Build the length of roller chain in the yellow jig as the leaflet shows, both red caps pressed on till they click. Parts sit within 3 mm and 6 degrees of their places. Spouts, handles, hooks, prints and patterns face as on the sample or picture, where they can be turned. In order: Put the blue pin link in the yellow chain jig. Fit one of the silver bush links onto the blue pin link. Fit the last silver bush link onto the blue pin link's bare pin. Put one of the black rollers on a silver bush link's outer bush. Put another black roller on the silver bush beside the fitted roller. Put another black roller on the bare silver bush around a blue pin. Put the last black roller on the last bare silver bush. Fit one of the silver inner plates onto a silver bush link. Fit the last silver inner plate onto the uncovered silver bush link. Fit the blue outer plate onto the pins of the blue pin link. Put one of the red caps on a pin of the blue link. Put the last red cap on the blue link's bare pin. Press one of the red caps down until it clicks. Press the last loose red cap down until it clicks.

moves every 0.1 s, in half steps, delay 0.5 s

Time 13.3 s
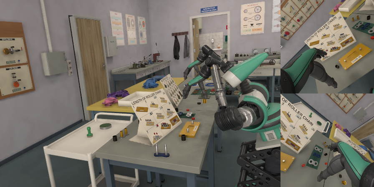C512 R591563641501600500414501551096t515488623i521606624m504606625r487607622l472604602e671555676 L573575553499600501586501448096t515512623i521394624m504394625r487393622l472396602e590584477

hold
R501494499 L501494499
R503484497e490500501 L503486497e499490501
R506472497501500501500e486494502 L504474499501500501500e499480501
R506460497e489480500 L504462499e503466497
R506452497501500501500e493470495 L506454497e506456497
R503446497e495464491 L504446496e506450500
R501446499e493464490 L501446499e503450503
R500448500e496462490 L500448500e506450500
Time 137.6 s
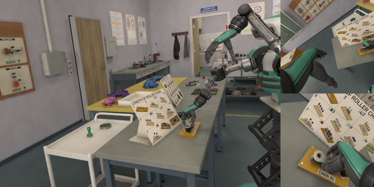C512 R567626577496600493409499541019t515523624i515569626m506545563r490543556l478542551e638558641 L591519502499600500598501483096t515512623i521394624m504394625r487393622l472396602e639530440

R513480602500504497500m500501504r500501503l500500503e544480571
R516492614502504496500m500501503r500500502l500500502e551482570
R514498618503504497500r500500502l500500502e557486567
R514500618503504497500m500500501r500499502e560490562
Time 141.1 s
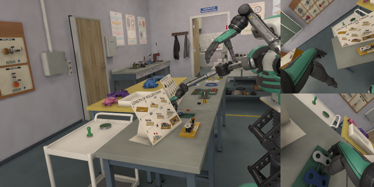C512 R554636671502600500409501541024t515519624i515574626m506543574r490540566l479539560e655556663 L591519502499600500598501483096t515512623i521394624m504394625r487393622l472396602e639530440

Rt500505500
Rt500505500i500494500
Rt500504500i500494500
Rt500504499i500494499
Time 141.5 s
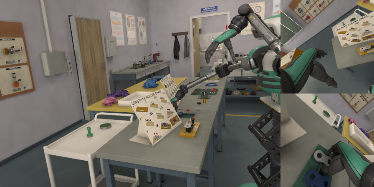C512 R554637671501600500409501541023t515520624i515573626m506543574r490540566l479539560e654556663 L591519502499600500598501483096t515512623i521394624m504394625r487393622l472396602e639530440

Rt501513497i502486496m500500498r500500498l500500498
Rt501521493i503479492m500500497r500500497
R500498500t501523493i503478492m500500497l501500497
R500486500t502525492i503477492m500500497r500500497l501501497
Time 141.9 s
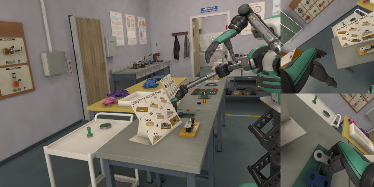C512 R554637671501600500409501541016t515524625i515568626m506543574r490540566l479539560e655556663 L591519502499600500598501483096t515512623i521394624m504394625r487393622l472396602e639530440

R501468499m500500497r500500497
R503440497m500500497r500500497l500500498
R506418489t502524493m500500497r500500497l500500498e517460525
R517408468500502500500
R532416443499504499500m500500497r500501497l500501498
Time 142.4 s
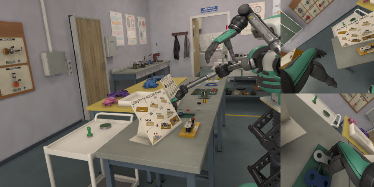C512 R554637671502600500409501541015t515525624i515566625m507544570r490540563l479539557e655556663 L591519502499600500598501483096t515512623i521394624m504394625r487393622l472396602e639530440

R544440418499504499500
R550464404500506500500
R553488396m500501498r500501499l500501499
R551496393499504499500e501496501
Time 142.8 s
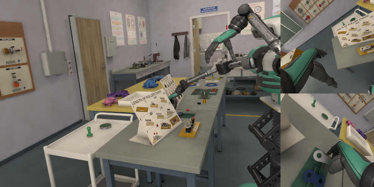C512 R555623669501600500409501542014t515525624i515566625m507544567r490540559l479539554e659549668 L591519502499600500598501483096t515512623i521394624m504394625r487393622l472396602e639530440

R545502390499504499500e489498494
R540500387r499501499l500501499e481504488
R533502385e471510481
R526500386500496497500e461510473
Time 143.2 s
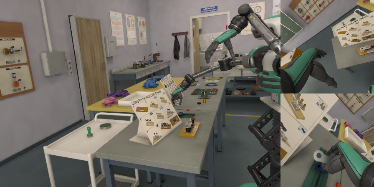C512 R565614651501600500411500545015t515525624i515566625m507544564r490541557l478541552e664546672 L591519502499600500598501483096t515512623i521394624m504394625r487393622l472396602e639530440

R520500386500494497500e452508466
R514500389499494499500e451508461
R509500401500494500500e455510460
R506500421500494500500e462506465
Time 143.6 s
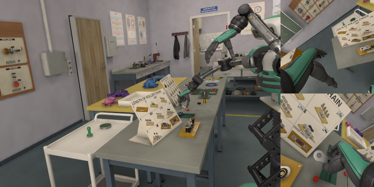C512 R573614629501600500411501547015t515525624i515566625m507545563r490542556l478542551e661547670 L591519502499600500598501483096t515512623i521394624m504394625r487393622l472396602e639530440

R505508446
R504514469
R502516487
R500518497
